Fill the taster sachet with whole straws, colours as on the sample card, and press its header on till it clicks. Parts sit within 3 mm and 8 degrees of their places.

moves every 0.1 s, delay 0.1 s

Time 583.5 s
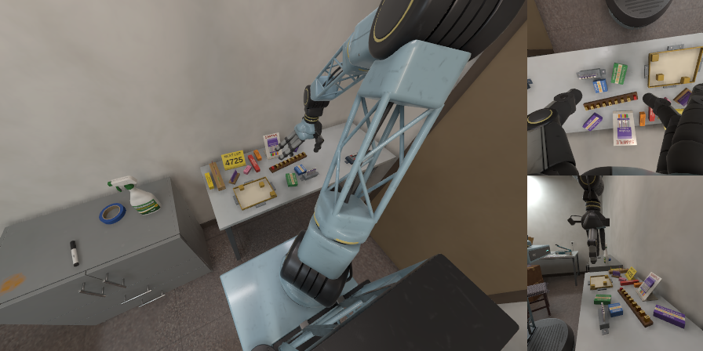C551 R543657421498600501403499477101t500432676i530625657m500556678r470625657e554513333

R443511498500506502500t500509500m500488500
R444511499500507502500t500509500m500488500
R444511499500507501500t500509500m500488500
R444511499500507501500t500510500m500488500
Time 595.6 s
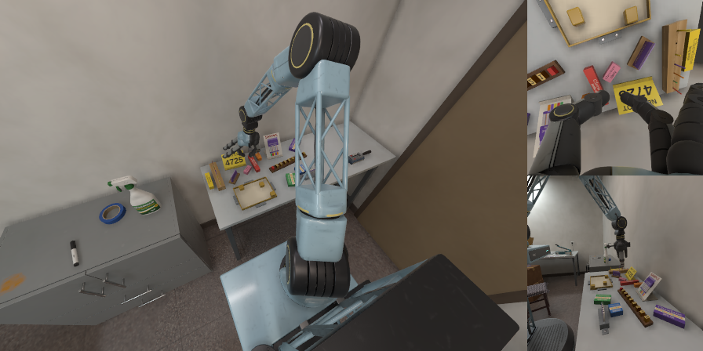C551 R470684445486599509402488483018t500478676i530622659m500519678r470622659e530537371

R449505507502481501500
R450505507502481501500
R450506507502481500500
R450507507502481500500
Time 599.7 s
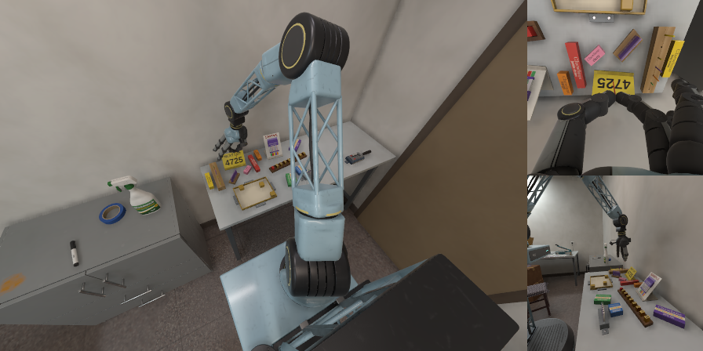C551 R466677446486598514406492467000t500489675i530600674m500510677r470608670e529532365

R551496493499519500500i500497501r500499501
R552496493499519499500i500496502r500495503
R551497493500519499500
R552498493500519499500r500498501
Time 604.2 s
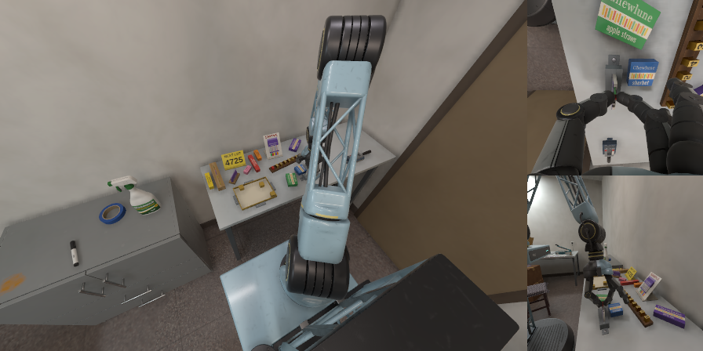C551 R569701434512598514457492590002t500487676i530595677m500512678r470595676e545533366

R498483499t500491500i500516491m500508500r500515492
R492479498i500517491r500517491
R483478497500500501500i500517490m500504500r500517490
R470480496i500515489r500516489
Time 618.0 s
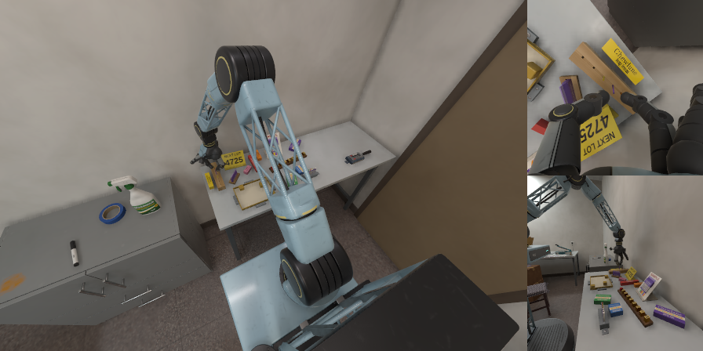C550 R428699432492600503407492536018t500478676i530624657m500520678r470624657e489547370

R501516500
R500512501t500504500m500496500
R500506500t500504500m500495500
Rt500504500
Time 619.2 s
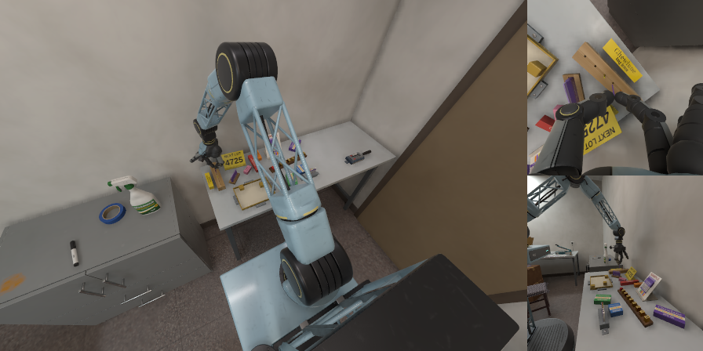C551 R430692432492600503407492536000t500487676i530621660m500509678r470621660e492543367

R533473500500506500500t500508497i500492506m500490495r500492506
R544477500500507500500i500492506m500490496r500492506
R551482501500507500500i500492506r500492506
R553485502499507500500i500492505r500492505
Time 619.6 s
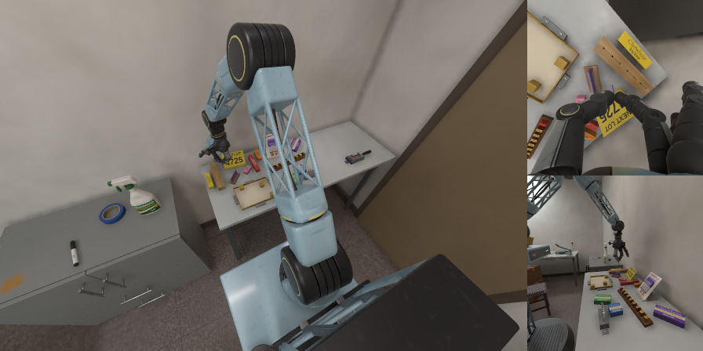C551 R446682433492600504411491545000t500488675i530612667m500509678r470612667e502534362

R553488502499508500500i500492505r500492505
R554490502499508500500r500492505
R554491500500507499500i500493504r500492505
R554492501500507499500r500492504
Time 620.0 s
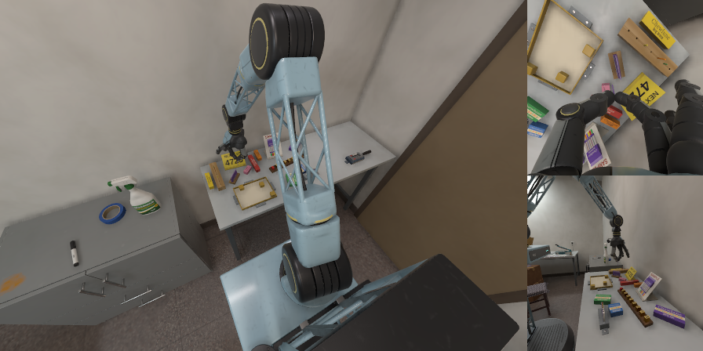C551 R468678433493600505416491554000t500488675i530604672m500509678r470603672e513527358

R554494501500508499500
R555495502499508500500i500497502r500496502
R555496501499507500500i500497501r500496501
R555496501500507500500
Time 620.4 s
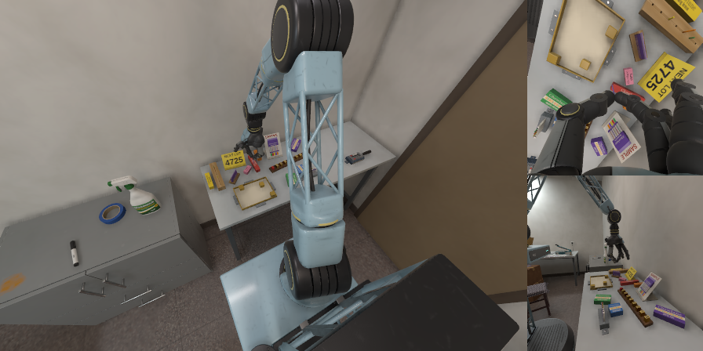C551 R491676434493600505423491563000t500488675i530599675m500509678r470597675e524524354

R555498501500508499500
R555498501500508499500i500498501
R554499502500507500500
R555500501500507500500
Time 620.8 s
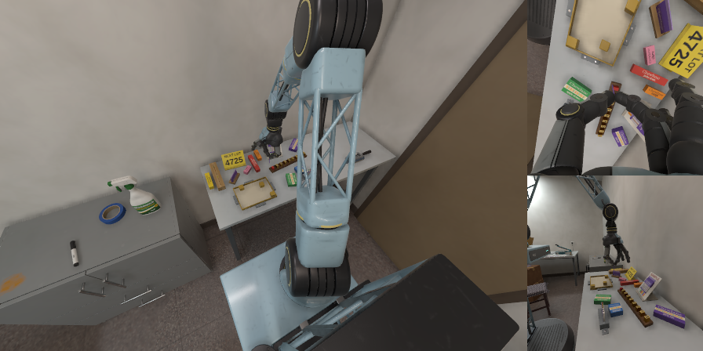C551 R511675435494600506429492570000t500488675i530597675m500509678r470594676e530522352

R555501501500508500500
R554502501500508499500
R554502501500507499500
R555504501500507500500
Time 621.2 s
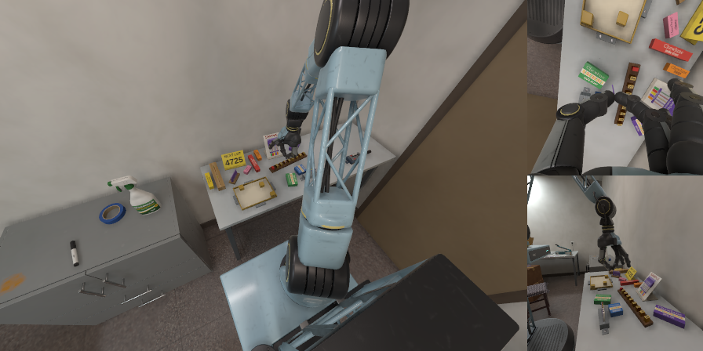C551 R536675435495600507438492578000t500488675i530596676m500509678r470594676e541522351

R555505502500508500500
R554507502500508500500
R552509501500507499500
R551512500500507499500
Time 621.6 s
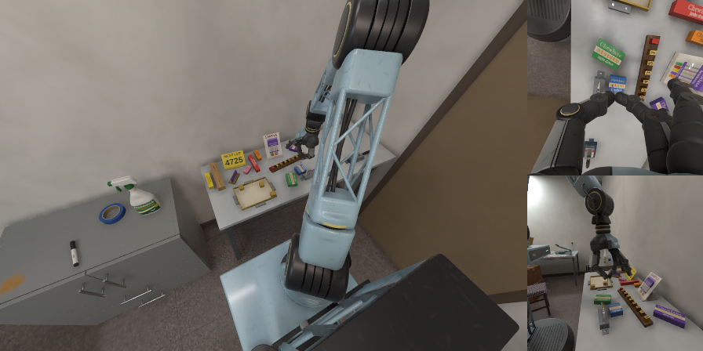C551 R559678436495600507447492584000t500488675i530596676m500509678r470594676e551524353

R543514501500508500500
R533516501500508500500
R520515500500506499500
R510512501500505499500
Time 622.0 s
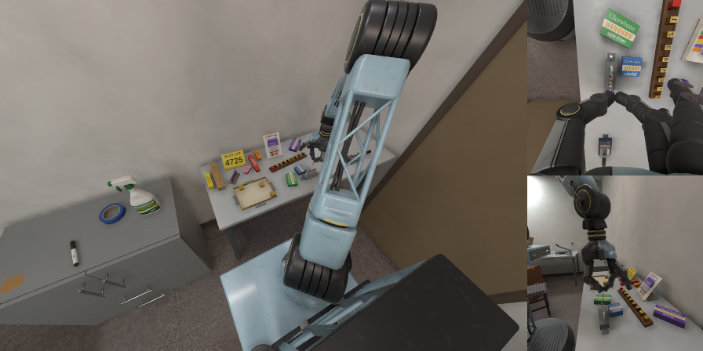C551 R573685436496600507456492589000t500488675i530596676m500509678r470594676e557528357

R503507500
hold
hold
hold
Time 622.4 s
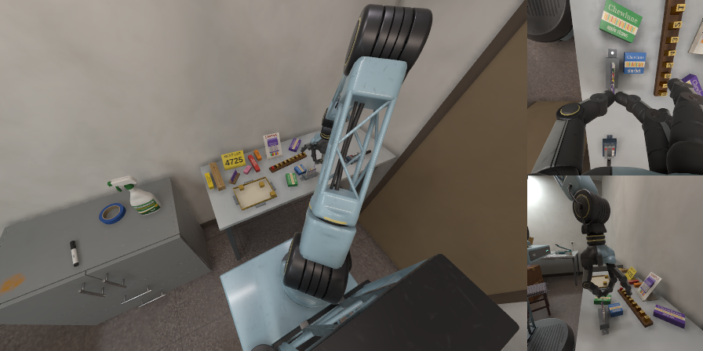C551 R574686436497600507458492590000t500488675i530596676m500509678r470594676e558529358

hold
hold
R500506501501500501500
R500512501502500501500
R501514501
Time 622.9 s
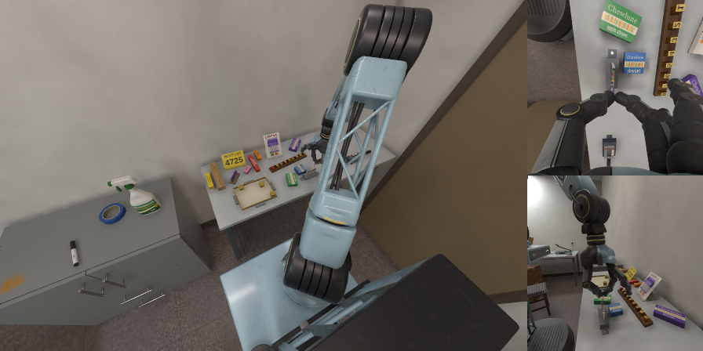C550 R574688437496600508458491590000t500488675i530596676m500509678r470594676e559530359

R501512500
R500512500
R500513499
R500516499
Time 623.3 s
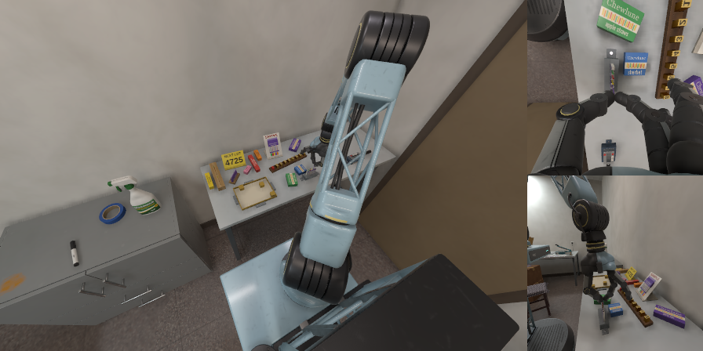C551 R574693437496600509458490590000t500488675i530596676m500509678r470594676e560533362

R500518499
R500517500
R500513500
R500507499
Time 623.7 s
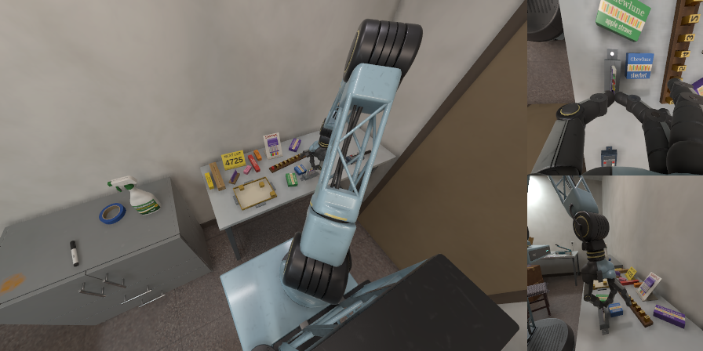C551 R574700437496600509458490590000t500488675i530596676m500509678r470594676e562537366

hold
hold
hold
hold
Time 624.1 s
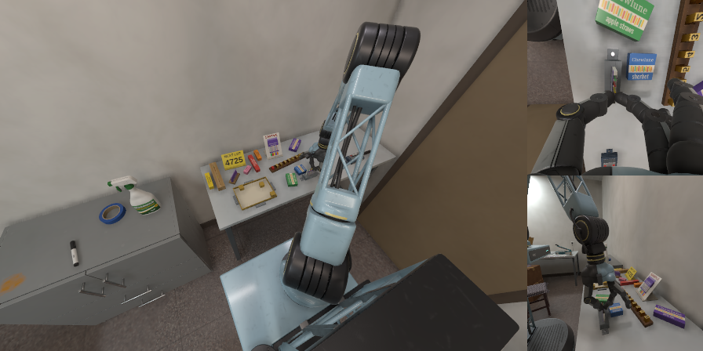C551 R574701437496600509458490590000t500488675i530596676m500509678r470594676e562537366

R500500500t500505498i500499500m500492497
R500501500t500502499m500497499
Rt500499500i500501500m500501500
R500501500i500501500
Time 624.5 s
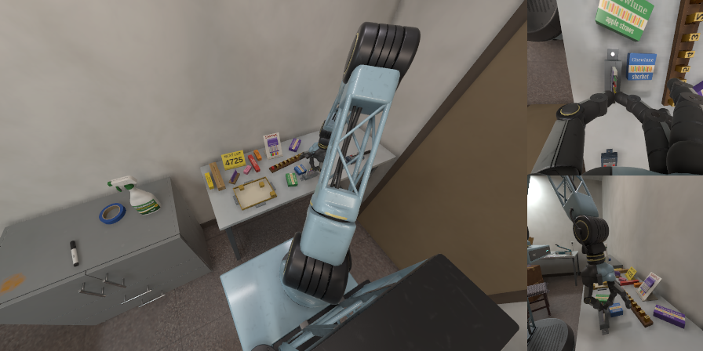C551 R574701437496600509458490590000t500488675i530595676m500509678r470594676e562537366

R500499500t500499500m500501500
R500495500t500499500
R500488500t500496500i500503498m500504500r500504498
R499482500t500492500i500512494m500508499r500512494
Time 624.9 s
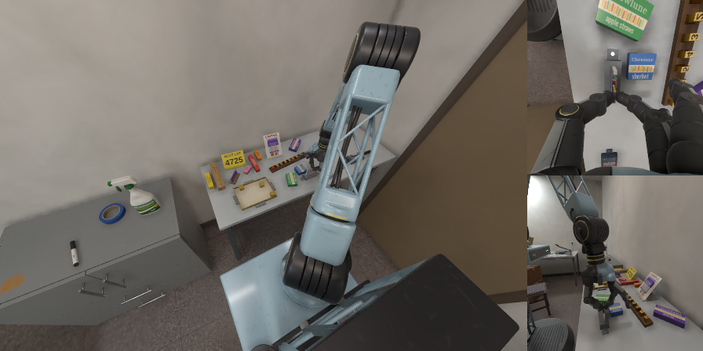C551 R574700437496600509458490590002t500486675i530596676m500511678r470594676e561536365

R492479500500497500500t500492500i500517490m500508500r500516491
R482477500500494500500t500495500i500516490r500521488
R468479500500492500500i500511492
R456482501500491500500i500511491r500511493
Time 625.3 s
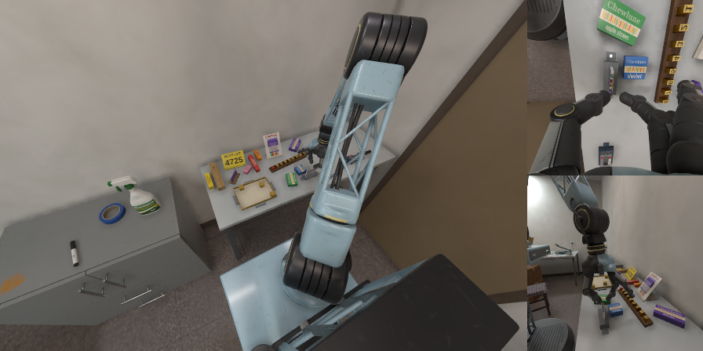C551 R570691437495599509453490588016t500479675i530612667m500519678r470613666e557530360

R448486501499489500500i500510492r500508493
R445488502499489500500i500508493r500506495
R444491501500489500500
R444493501500489500500
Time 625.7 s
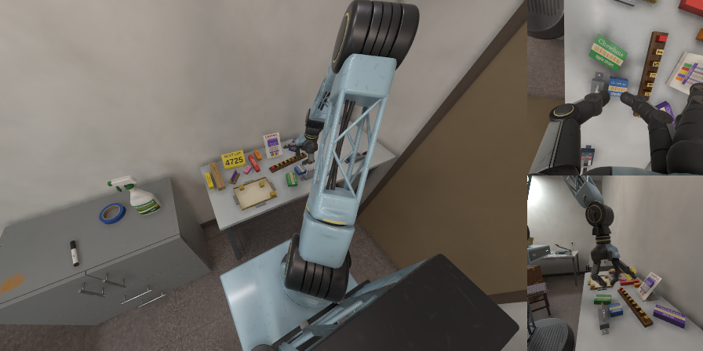C551 R548686437494600508441490580017t500479675i530623658m500519678r470623658e547527358

R444495501500489500500
R444496502500489500500
R444497501500489500500
R444498501500489500500
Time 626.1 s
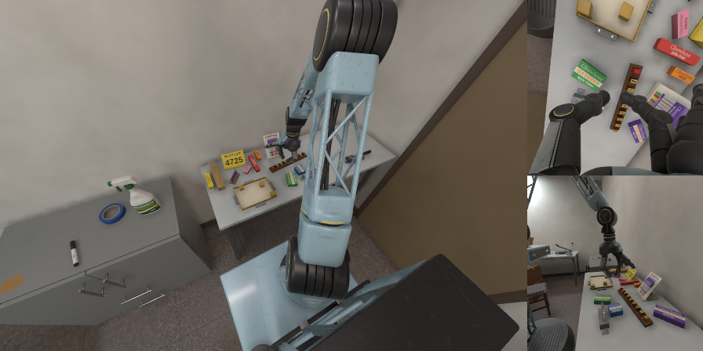C551 R525684437494600507429491569017t500479675i530624657m500519678r470624657e537526358

R444499501499489500500
R444500502499489500500
R444500502500489500500
R444500501500489501500
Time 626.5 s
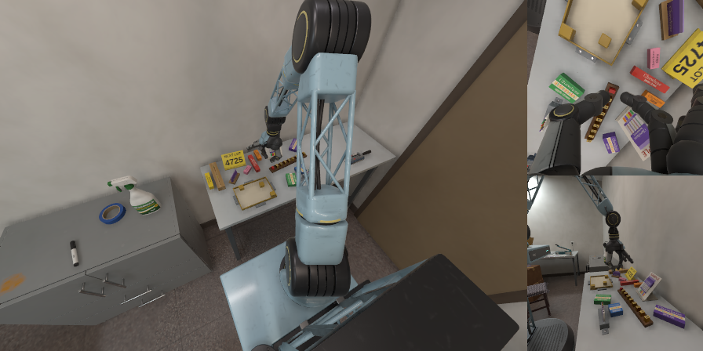C551 R502683438493600505418492557017t500479675i530624657m500519678r470624657e527528360

R444501501500489501500
R444503502500489500500
R443504501500489500500
R443504501500489500500
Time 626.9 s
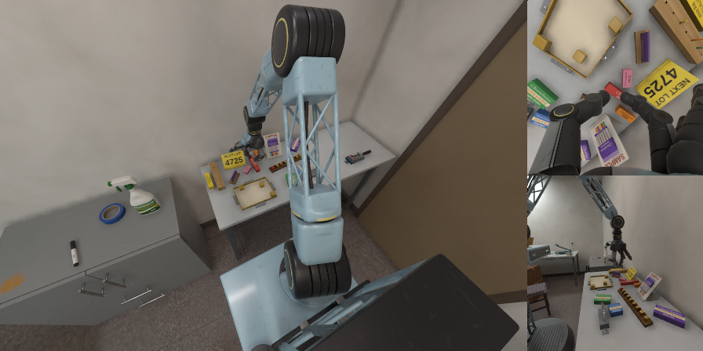C551 R478684438493600504410492544017t500479675i530624657m500519678r470624657e517532364

R445505501500489501500
R445506501500490501500
R444508501501490500500
R444509501501489500500
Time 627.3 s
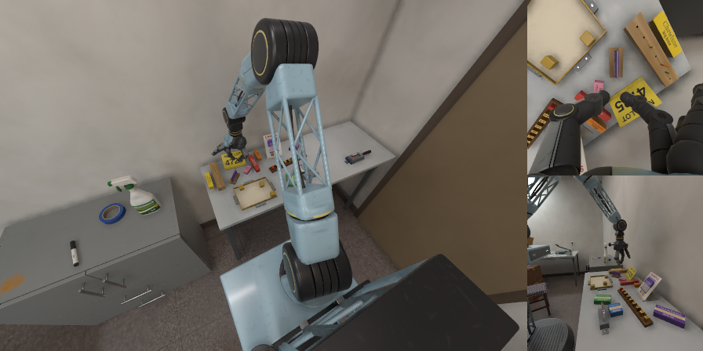C551 R455686438492600502405492530017t500479675i530624657m500519678r470624657e506538368

R446512501500489500500
R449515502500489501500
R456517501500489501500
R465518501500489501500
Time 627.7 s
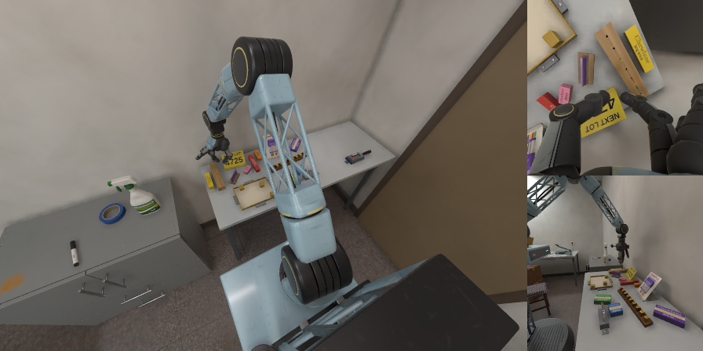C551 R433692439492600501401492514017t500479675i530624657m500519678r470624657e496548373

R480516501501491500500
R491514501501493500500
R497507499
R500502500500499501500
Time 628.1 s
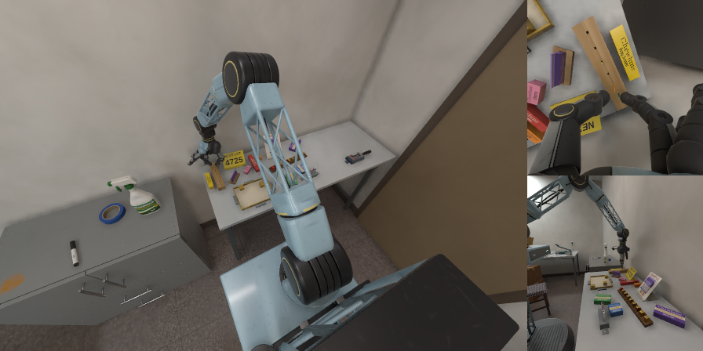C550 R426698439492600500400492502017t500479675i530624657m500519678r470624657e492553376

hold
hold
R500507500t500501500m500498500
R500513500t500504500m500495500
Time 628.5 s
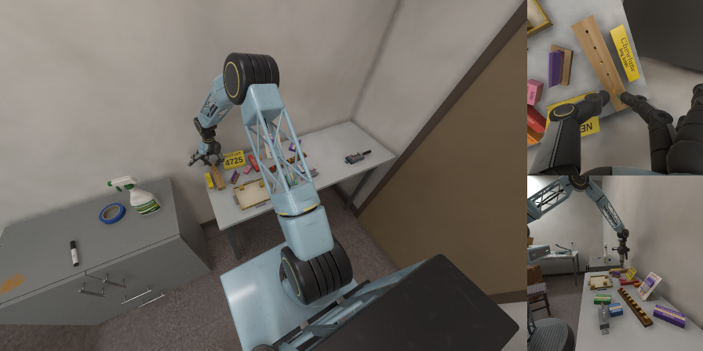C551 R425698439492600500400492502017t500479675i530624657m500519678r470624657e492553377

R500515500
R500511500t500504500m500495500
R500506500t500504500m500495500
R501502500t500504500m500495500
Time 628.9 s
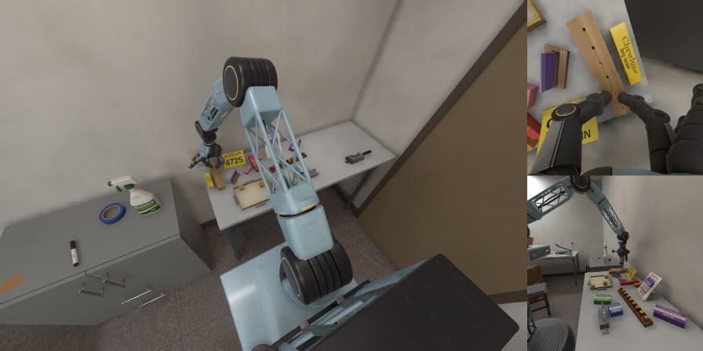C551 R425704439492600500400492502008t500483675i530624657m500514678r470624657e491556378

R501496500t500504501m500495500
R501491500t500504501m500495500
R500486500t500504500
R500483500t500502499i500499501m500496498
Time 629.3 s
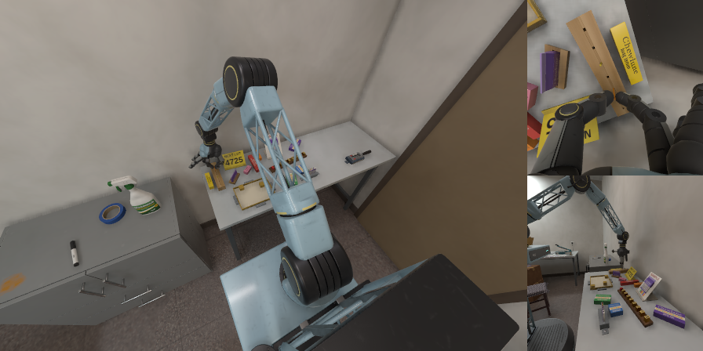C551 R426702439492600500400492502000t500486676i530624657m500510679r470624657e492554377

R500479500t500504497i500495504m500492495r500497502
R501478500t500506496i500493506m500487493r500493506
R508474499500502500500i500492506m500489495r500493506
R519472499500505500500t500507497i500492506r500492506
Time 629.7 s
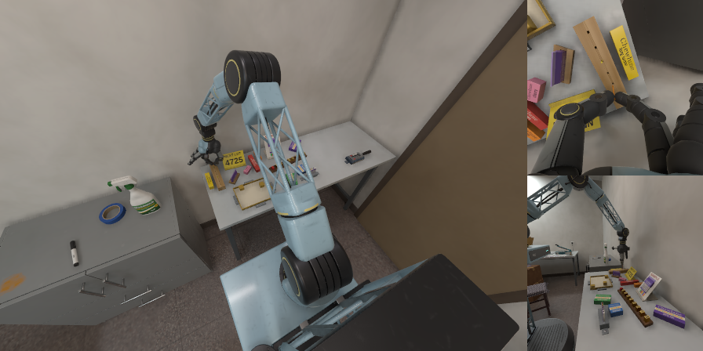C551 R426693439492600500400492502000t500487675i530620661m500508677r470620661e495549374

R534472499500508500500i500492506r500492506
R546476500499510500500i500492505r500492506
R553481500499511500500i500492505r500492505
R555485499500511500500i500492505r500492505
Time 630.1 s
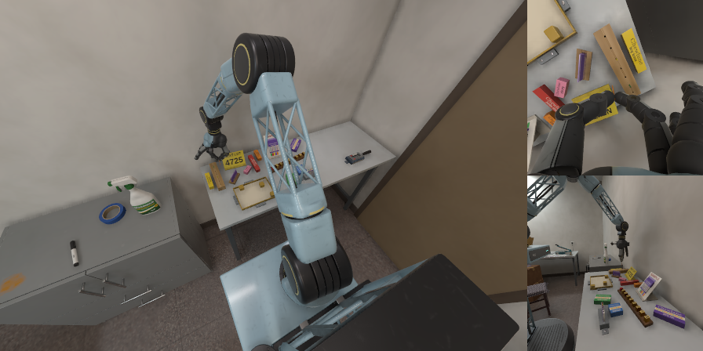C551 R441683439491600501401491514000t500487675i530610668m500508677r470612668e505538368

R556488499500511499500i500492505r500493504
R556489499499511499500i500492504r500493504
R556491500499511500500i500492504r500493504
R556493499499511500500i500492504
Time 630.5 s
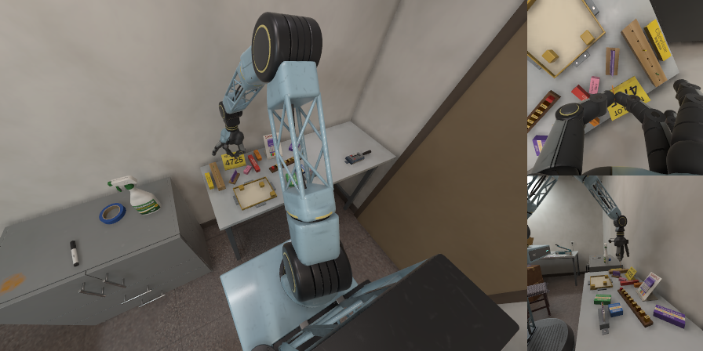C551 R464678439492600503405492529000t500487675i530601673m500508677r470603673e516531362

R557494499500511499500
R557495499500511499500
R557496499500511499500
R556496499499511500500
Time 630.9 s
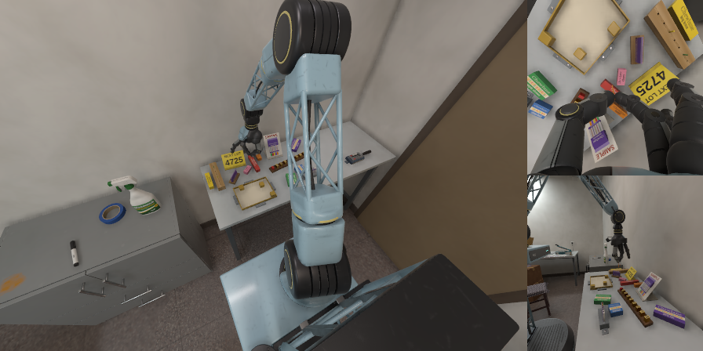C551 R487675438492600504411491544000t500487675i530595676m500508677r470599675e526526358

R556497499499511500500
R557498499500511500500
R557499499500511499500
R556500499500511499500
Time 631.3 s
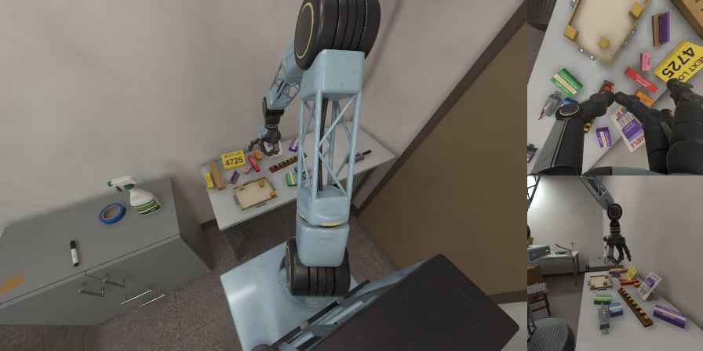C551 R511674438493600505419491558000t500487675i530594676m500508677r470599675e535523354

R556501500500511500500
R557502499500511500500
R557502499500511500500
R556504499500511499500
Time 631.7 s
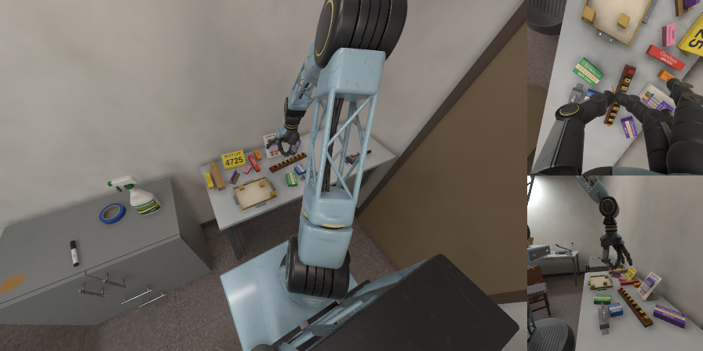C551 R534675438494600506429491570000t500487675i530594676m500508677r470599675e543523353

R556505500500511499500
R556507499500510500500
R556510499500511500500
R553512499500511500500
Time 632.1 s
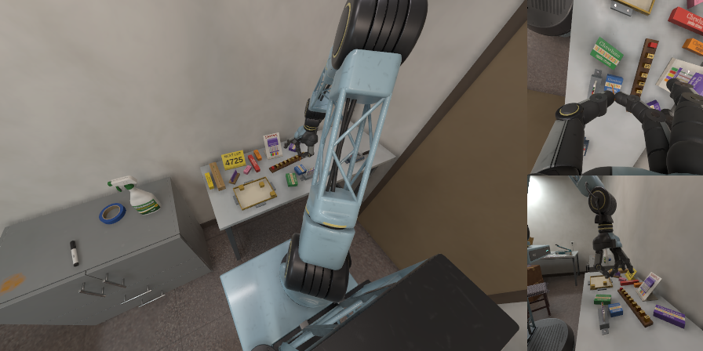C551 R558677438494600507440491580000t500487675i530594676m500508677r470599675e553525354

R544515500500511499500
R535516499500510499500
R521516499500509499500
R511513500500507499500
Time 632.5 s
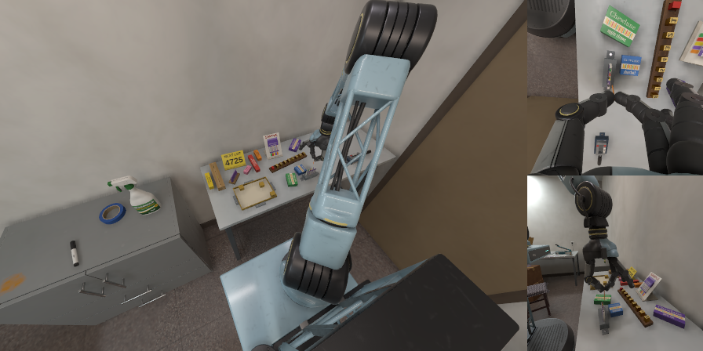C551 R575683438496600507453492588000t500487675i530594676m500508677r470599675e558529358

R503508500500504500500
hold
hold
hold
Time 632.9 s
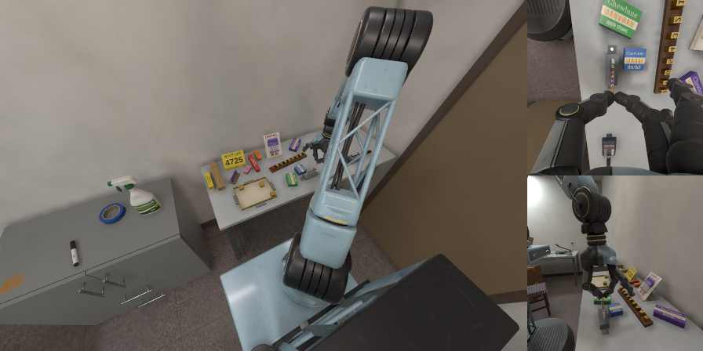C551 R576686438496600507458492590000t500487675i530594676m500508677r470599675e559530359

hold
hold
R499506500
R499512501
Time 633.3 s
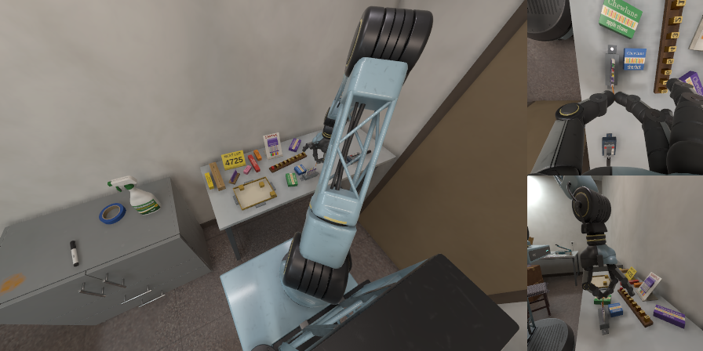C550 R576687438496600507458492590000t500487675i530594676m500508677r470599675e559530360

R500515501
R501513501
R500511500
R500512499
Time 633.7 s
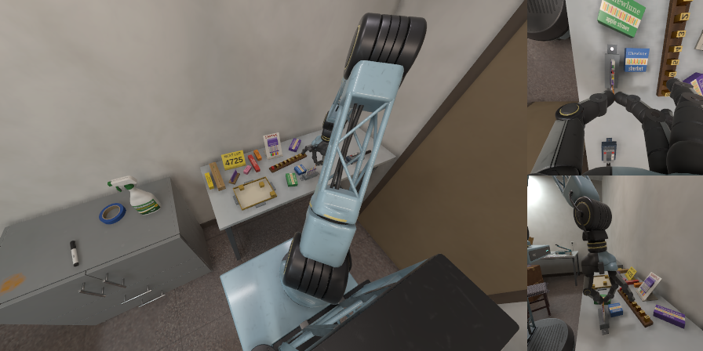C551 R576693438496600507458492590000t500487675i530594676m500508677r470599675e560533363

R500516499
R500519499
R500517500
R500513499
